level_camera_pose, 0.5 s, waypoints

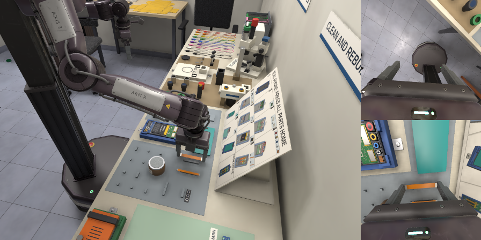R 54 627 489, 0 100 0, 97 0 -25, 85. L -264 489 1050, 0 100 0, 31 0 -95, 110. Base. Camera 652, 1 68 74, 100 -2 0
R514657372500600500597500475085 L434622512500600500531500405110 B500500500

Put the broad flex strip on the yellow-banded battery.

R491650400500600500597500475082 L434622513500600500531500405110
